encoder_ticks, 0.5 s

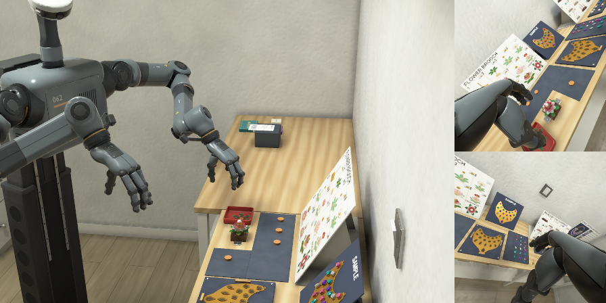R joints 30 67 -18 131 53 -90 52, 540 -239 356, 0 0 -100, 100 0 0, 96, tips 17 -13 122, 29 106 123, 6 107 125, -18 107 121. L joints 7 81 -35 135 28 -58 67, 482 265 174, 0 0 -100, -100 0 0, 72, tips 17 -2 123, 28 -91 125, 6 -91 125, -13 -40 66. Torso joints 743. Base. Camera 1413 -1120 967, -51 77 -38, 84 55 -2
2389,2807,1848,3540,2655,1030,2642,96,17,-13,122,29,106,123,6,107,125,-18,107,121,2127,2970,1648,3581,2371,1389,2812,72,17,-2,123,28,-91,125,6,-91,125,-13,-40,66,743,0,0,2048

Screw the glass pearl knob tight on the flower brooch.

2389,2807,1849,3540,2655,1030,2642,96,17,-13,122,29,106,124,6,107,125,-18,107,121,2127,2959,1646,3586,2359,1354,2841,72,17,-2,123,27,-91,125,6,-91,125,-13,-40,66,743,0,0,2048
